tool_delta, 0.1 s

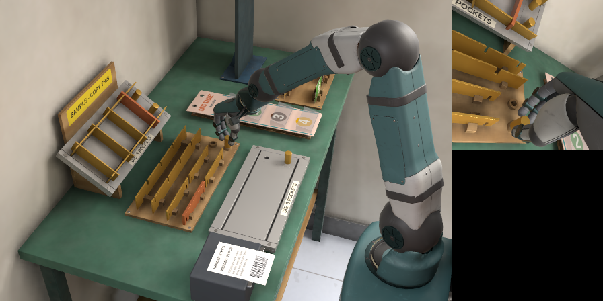R -1 880 1148, 0 100 0, -64 0 77, 13, tips 15 33 125, 22 62 125, 4 61 126. Camera 926, 0 63 78, 100 0 0

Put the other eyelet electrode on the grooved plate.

R500500500500500500495t500504499i500498500m500499499
